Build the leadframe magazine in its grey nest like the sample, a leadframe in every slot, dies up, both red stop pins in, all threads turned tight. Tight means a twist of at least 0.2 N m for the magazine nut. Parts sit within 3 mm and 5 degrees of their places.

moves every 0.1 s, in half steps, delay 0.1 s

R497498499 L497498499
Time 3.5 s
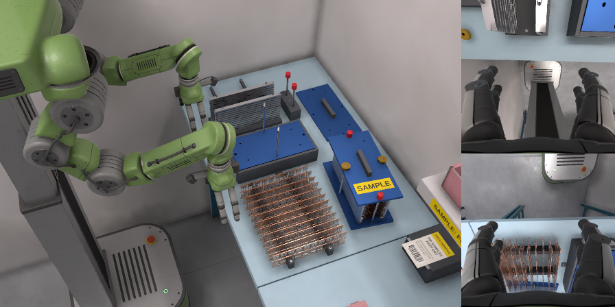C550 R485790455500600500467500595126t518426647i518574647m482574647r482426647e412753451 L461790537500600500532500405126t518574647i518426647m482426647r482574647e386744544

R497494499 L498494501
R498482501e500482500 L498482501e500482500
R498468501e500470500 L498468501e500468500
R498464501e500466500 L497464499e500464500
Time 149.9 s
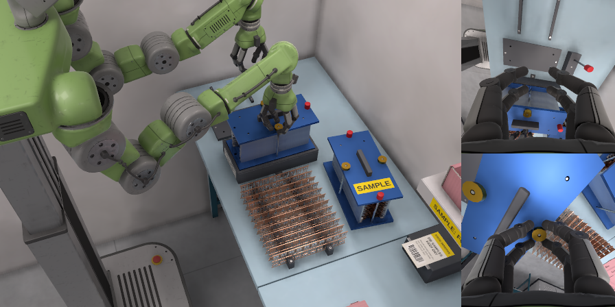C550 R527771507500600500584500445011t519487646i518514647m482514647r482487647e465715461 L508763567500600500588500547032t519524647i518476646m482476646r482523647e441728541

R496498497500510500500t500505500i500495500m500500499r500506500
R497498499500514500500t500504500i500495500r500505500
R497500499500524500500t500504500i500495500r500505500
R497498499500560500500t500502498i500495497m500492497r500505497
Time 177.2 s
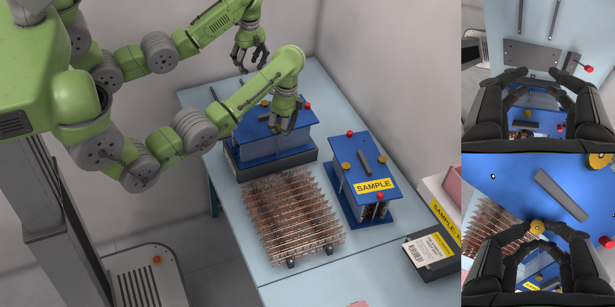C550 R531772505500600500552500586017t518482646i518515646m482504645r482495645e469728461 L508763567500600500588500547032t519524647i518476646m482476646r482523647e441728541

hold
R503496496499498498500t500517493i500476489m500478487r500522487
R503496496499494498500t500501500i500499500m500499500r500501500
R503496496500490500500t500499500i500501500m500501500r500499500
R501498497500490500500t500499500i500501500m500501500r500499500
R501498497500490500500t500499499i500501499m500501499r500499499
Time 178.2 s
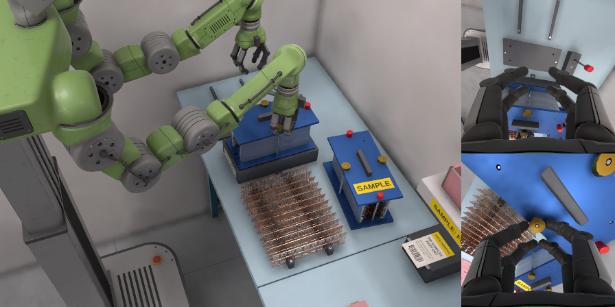C550 R532772505500600500537500593027t518477646i518520646m482509645r482490645e470727462 L509763567500600500588500547032t519524647i518476646m482476646r482523647e441728541

R497498508500440500500t500499501i500501500m500510501r500491501
R497498504500462500500t500503500
Rt500504500
Rt500503500
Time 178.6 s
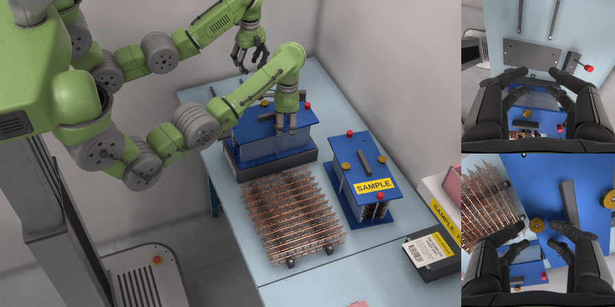C550 R532772507500600500500500600038t518472646i518526646m482524647r482476646e470725463 L508763567500600500588500547032t519524647i518476646m482476646r482523647e441728541

hold
Rt500501500i500498500m500497500r500503500
Rt500504500i500496500m500495500r500505500
Ri500496500m500495500
Rt500504500i500496500m500495500r500505500
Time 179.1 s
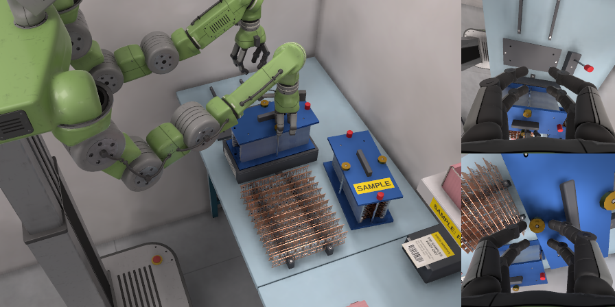C550 R532772507500600500499500600032t518475646i518524646m482523647r482477647e470725463 L508763567500600500588500547032t519524647i518476646m482476646r482523647e441728541

Rt500504500i500496500m500495500r500505500
Rt500504500i500496500m500495500r500505500
Rt500504500i500496500m500495500r500505500
Rt500499500i500496500m500495500r500505500
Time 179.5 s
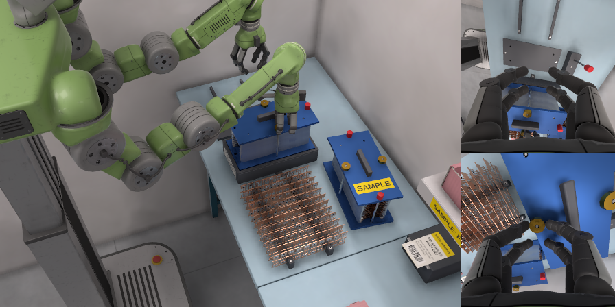C550 R532772507500600500499500600023t518480647i518519646m482516647r482484647e470725463 L508763567500600500588500547032t519524647i518476646m482476646r482523647e441728541

Ri500501500m500495500r500505500
Ri500501500m500495500r500505500
Rm500495500r500505500
Rm500495500r500505500
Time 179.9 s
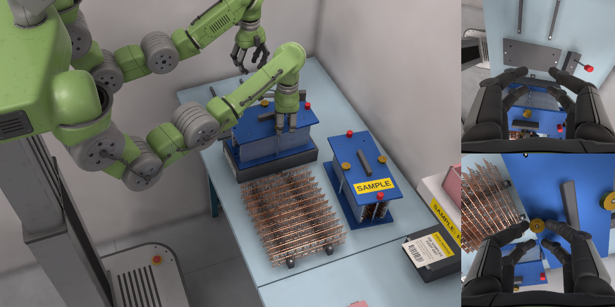C550 R532772507500600500499500600024t518479647i518519647m482511647r482489647e470725463 L508763567500600500588500547032t519524647i518476646m482476646r482523647e441728541

Rm500495500r500505500
Rt500506499i500492498m500492497r500508497
Rt500519493i500474488m500476486r500524486
Rt500501500i500499500m500497500r500503500
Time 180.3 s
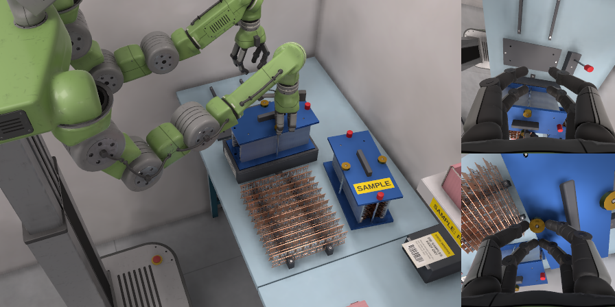C550 R532772507500600500499500600023t518480646i518518647m482507647r482493647e470725463 L508763567500600500588500547032t519524647i518476646m482476646r482523647e441728541

Rt500511495i500483493m500482491r500518491
Rt500523489i500468483m500467479r500532479
Rt500532482i500457471m500457465r500542465
Rm500458466
Ri500458472r500542466
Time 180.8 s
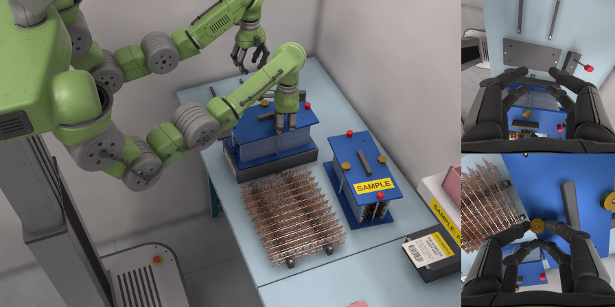C550 R532772507500600500499500600018t518482646i518516646m482505646r482495646e470725463 L508763567500600500588500547032t519524647i518476646m482476646r482523647e441728541

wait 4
R497496499
hold
hold
R498496496500514500500
R497496495500526500500
R497496495500534500500
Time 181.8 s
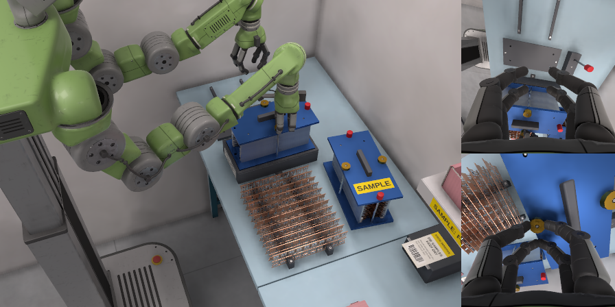C550 R532772507500600500503500600017t518482645i518516646m482505646r482496646e470725463 L508763567500600500588500547032t519524647i518476646m482476646r482523647e441728541

R497496495500532500500
R498496496500520500500
hold
hold
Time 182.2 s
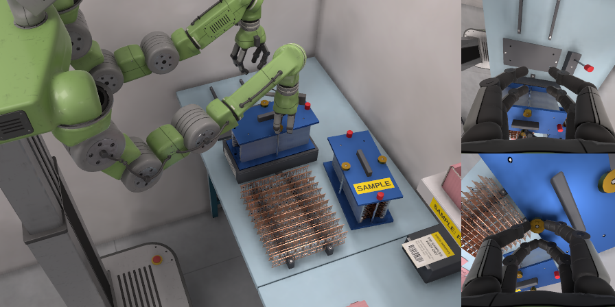C550 R532772506500600500522500597017t518482645i518515646m482505646r482496646e470727462 L508763567500600500588500547032t519524647i518476646m482476646r482523647e441728541

R498496496500516500500
R497496495502530499500
R496496493502536499500
R496496493500536500500
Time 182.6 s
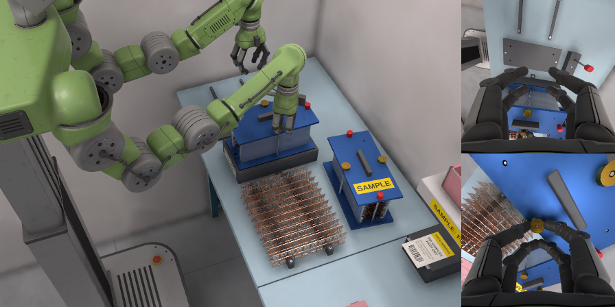C550 R532772505500600500533500595017t518482645i518515646m482505646r482496646e470727462 L508763567500600500588500547032t519524647i518476646m482476646r482523647e441728541

R496496493500536500500
R497496495500534500500
R497496495500522500500
hold
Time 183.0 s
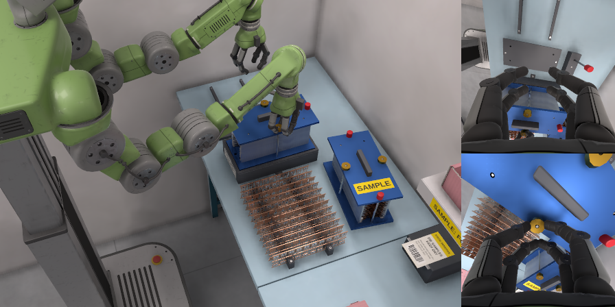C550 R531772505500600500555500584017t517482645i518515646m482505646r482496646e470729461 L508763567500600500588500547032t519524647i518476646m482476646r482523647e441728541

R499496498
hold
R499496498500502500500
R498496496500514500500
R497496495500528500500
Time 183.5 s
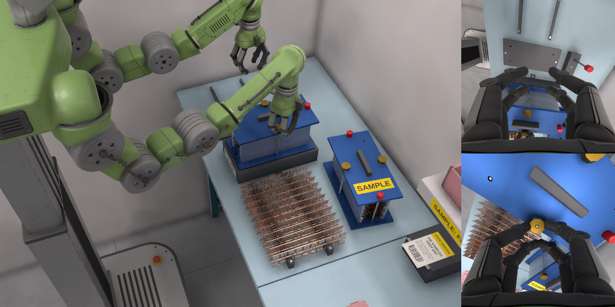C550 R531772504500600500558500581017t517482645i518515646m482505646r482496646e470730461 L508763567500600500588500547032t519524647i518476646m482476646r482523647e441728541

R495496494500536500500
R495496494500536500500
R495496494502536499500
R495496494502534499500
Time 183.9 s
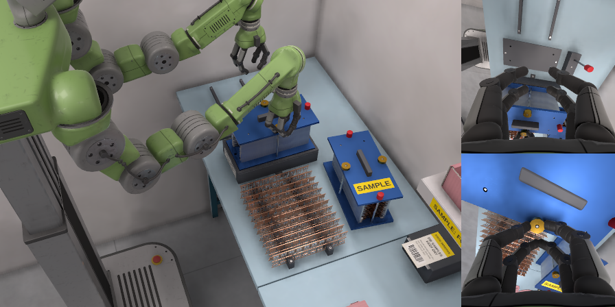C550 R530772504500600500574500567017t517482645i518515646m482505646r482496646e469731461 L508763567500600500588500547032t519524647i518476646m482476646r482523647e441728541

R497496495500524500500
R498496496
hold
Rt502531483i499458472
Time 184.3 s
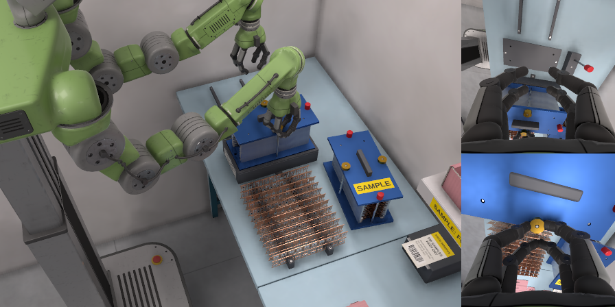C550 R530772503500600500584500554017t517482645i518515646m482505646r482496646e469732461 L508763567500600500588500547032t519524647i518476646m482476646r482523647e441728541

R498496496500504500500i499458472
R497496495500516500500i499458472
R495496496502528499500i499458472
R493496495502534499500i499458472
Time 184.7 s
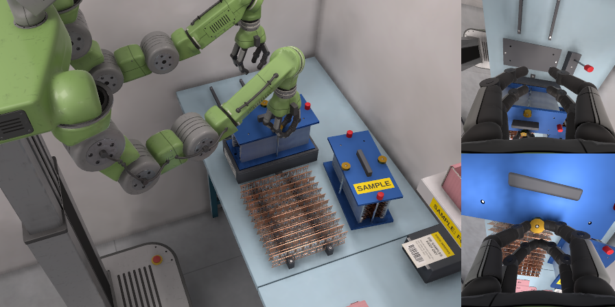C550 R530772503500600500586500551017t518482645i518515646m482505646r482496646e469732461 L508763567500600500588500547032t519524647i518476646m482476646r482523647e441728541

R493496495500536500500i499458472
R493496495500538500500i499458472
R494496497500536500500i499458472
R495496496500524500500i499458472
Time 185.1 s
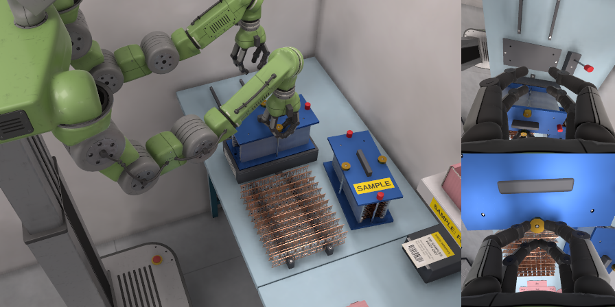C550 R529772502500600500597500525017t518482645i518515646m482505646r482496646e468735460 L508763567500600500588500547032t519524647i518476646m482476646r482523647e441728541

Ri499458472
Ri499458472
Ri499458472
R498496496502504499500i499458472
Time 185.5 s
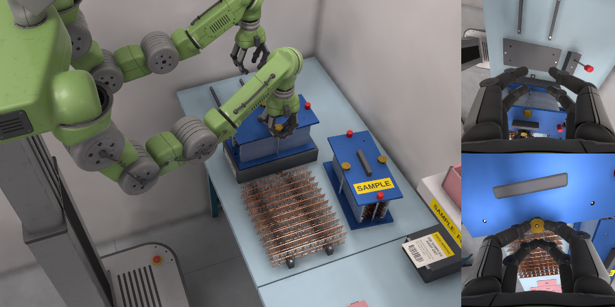C550 R529772502500600499598500519017t518482645i518515646m482505646r482496646e468735461 L508763567500600500588500547032t519524647i518476646m482476646r482523647e441728541

R496496497502516499500i499458472
R494496497500530500500i499458472
R492496497501536502500i499458472
R492496497501538502500i499458472
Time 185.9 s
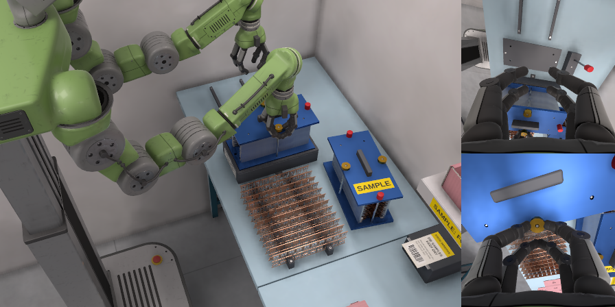C550 R528772502500600500600500506017t518482645i518516646m482505646r482496646e468735460 L508763567500600500588500547032t519524647i518476646m482476646r482523647e441728541

R492496497502538499500i498458472
R492496497502536499500i498458472
R494496497500524500500i498458472
R496496497i498458472
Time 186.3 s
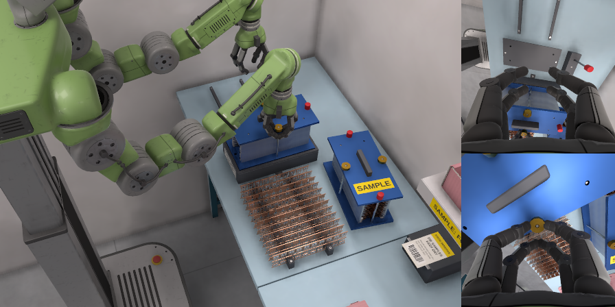C550 R527772502500600500598500483017t518482645i518516646m482505646r482496646e467737460 L508763567500600500588500547032t519524647i518476646m482476646r482523647e441728541

Ri498458472
Ri498458472
Rt501524489i499466481m500466477r500533477 Lt500502500i500498500m500498500r500503500
Rt500508497i499487495m500487494r500513494
Rt500499500i500500501m500501500r500499500 Lr500502500
Rt500499500i500501500
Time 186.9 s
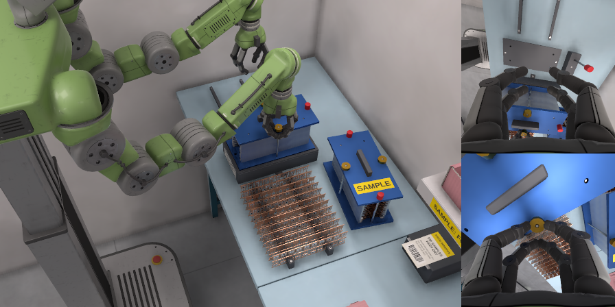C550 R527772502500600500598500481018t517482646i518516646m482505646r482495646e468737460 L508763567500600500588500547035t519525647i518475646m482475646r482525647e441728541

Rt501499500i500502500m500501500r500499500
Rt501499499i500502499m500501499r500499499
Rt501495500i500505500m500506500r500494500
Rt501490500i500509500m500515500r500485500
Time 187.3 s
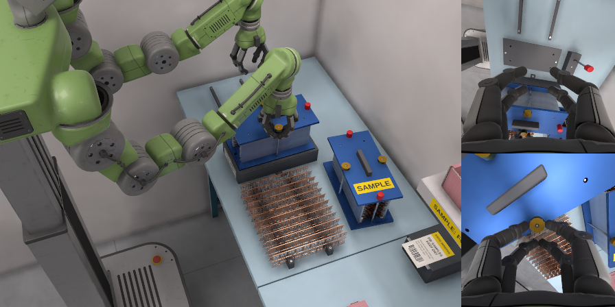C550 R527772502500600500598500480024t518479646i518519646m482507647r482492646e468737460 L508763567500600500588500547036t519526647i518474646m482474646r482526647e441728541

Ri500507500m500517500r500484500
Rt500496500i500503500r500487500
Rt500502500
Rt500504500
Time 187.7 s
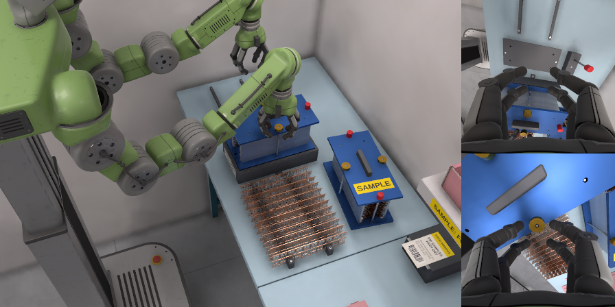C550 R527772502500600500598500480040t518470646i518526646m482523646r482477646e468737460 L508763567500600500588500547036t519526647i518474646m482474646r482526647e441728541

R496496497t500504500
R496494497
R498488496
R499474498
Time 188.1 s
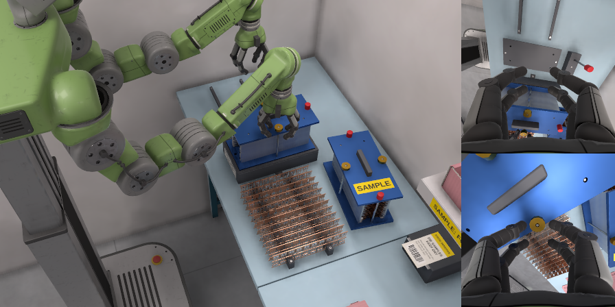C550 R527771502500600500598500480035t518475646i518525646m482525646r482475646e468737460 L508763567500600500588500547036t519526647i518474646m482474646r482526647e441728541

R500458496500494500500 L496498497500496500500
R501458481500470500500 L497498495500480500500
R506468463500442500500 L500498491500460500500
R511484452500424500500 L501498484500434500500
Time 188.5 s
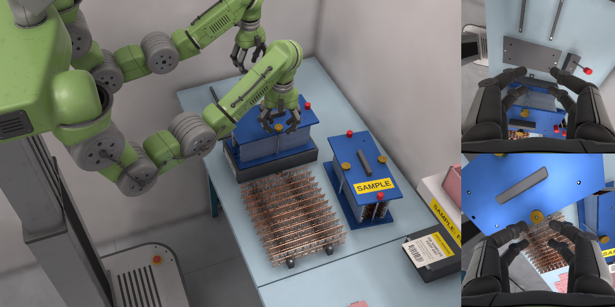C550 R527764500500600500600500494035t518475646i518525646m482525646r482475646e468730460 L508763567500600500583500555036t519526647i518474646m482474646r482526647e441728541

R515492447500416500500 L503496480500416500500
R513496448500414500500 L502498478501406502500
R513496451500414500500 L503498480501402502500
R513498455500414500500 L501498481500400500500
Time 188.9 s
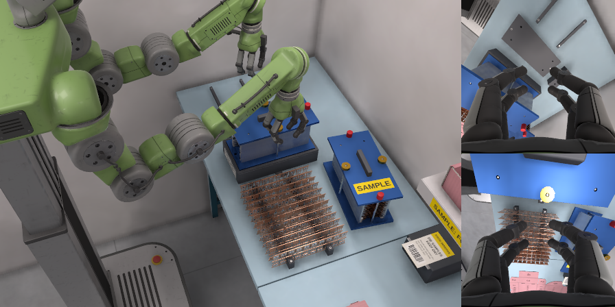C550 R531763490500600500586500552035t518475646i518525646m482525646r482475646e467726454 L509763563500600500537500593036t519526647i518474646m482474646r482526647e441728539

R511498460499412498500 L503498480500402500500
R508498464499412498500 L503500476500402500500
R507498465498414501500 L503498471500402500500
R507498465498414501500 L505498466500402500500
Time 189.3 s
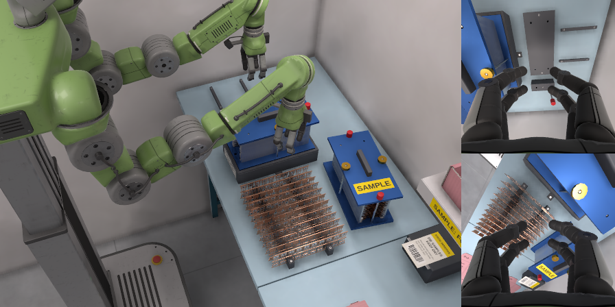C550 R533763482501600500539499592035t518475646i518525646m482525646r482475646e466723449 L511763559500600500468500595036t519526647i518474646m482474646r482526647e442728537

R507498467500414500500 L508498460500402500500
R507498467500416500500 L510498459500402500500
R507498467500420500500e505494488 L509498457500400500500
R506500472499434498500e506502490 L507498458500400500500
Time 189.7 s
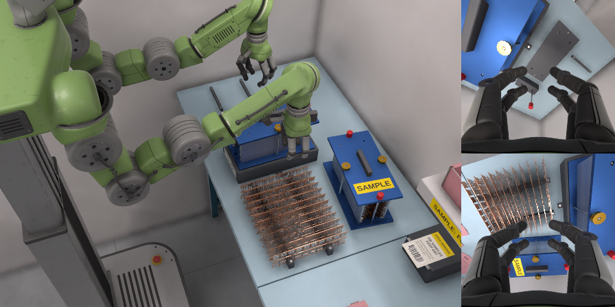C550 R536762475500600500479500598035t518475646i518525646m482525646r482475646e466719446 L513763551500600500414500552036t519526647i518474646m482474646r482526647e443728534

R502500483499454498500e504502495 L507500458500402500500
R500498491500476500500 L509508457500404500500
L509518457500408500500
R497498499500498500500 L507520462499426498500
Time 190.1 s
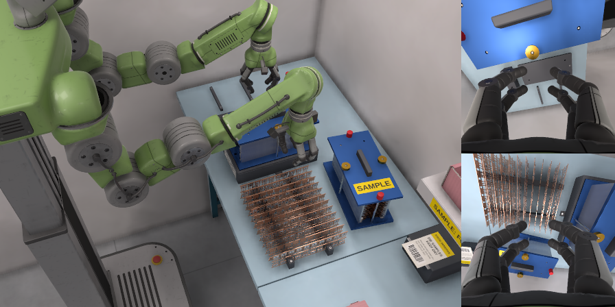C550 R537763472500600500452500588035t518475646i518525646m482525646r482475646e466720444 L515764542499600501401499484036t519526647i518474646m482474646r482526647e444728530

L504518473499446498500
L499510485500470500500
L497502495
hold
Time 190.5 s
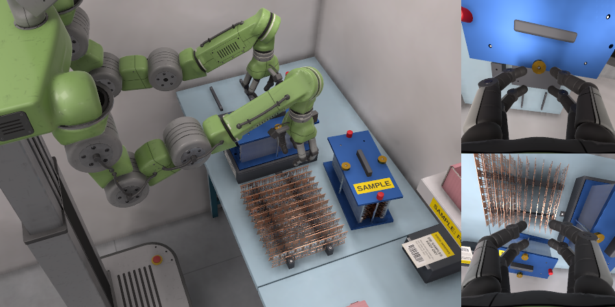C550 R537763472500600500452500588035t518475646i518525646m482525646r482475646e466719444 L517767537499600500412500453036t519526647i518474646m482474646r482526647e445732527

hold
R498498501
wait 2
L496498502
Le487462500
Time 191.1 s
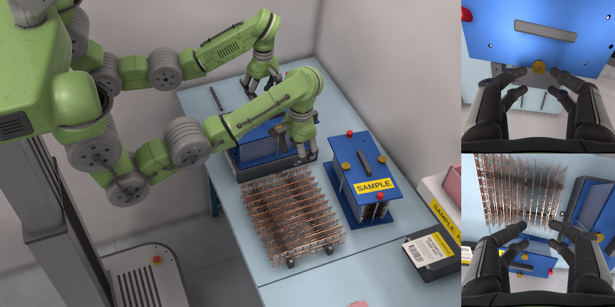C550 R537763472500600500452500588035t518475646i518525646m482525646r482475646e466719444 L517767537499600500412500453036t519526647i518474646m482474646r482526647e445732527

hold
hold
L496510497499502498500
L498518496499504498500
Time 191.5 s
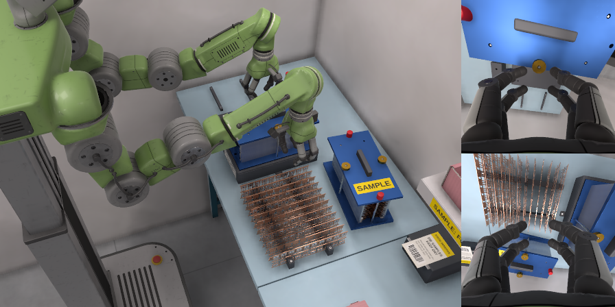C550 R537763472500600500452500588035t518475646i518525646m482525646r482475646e466719444 L517767537500600500412500453036t519526647i518474646m482474646r482526647e445732527

L499522498e500514500
L498518501500502500500e500508500
L496512500e500506500
Le502504499
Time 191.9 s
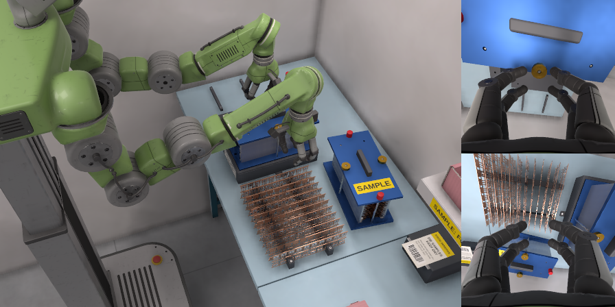C550 R537763472500600500452500588035t518475646i518525646m482525646r482475646e466719444 L517772537500600500411500455036t519526647i518474646m482474646r482526647e444735527

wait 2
Lt500497500i500502500m500502500r500497500
Lt500495500i500504500m500504500r500494500
hold
Lt500495500i500504500m500504500r500494500
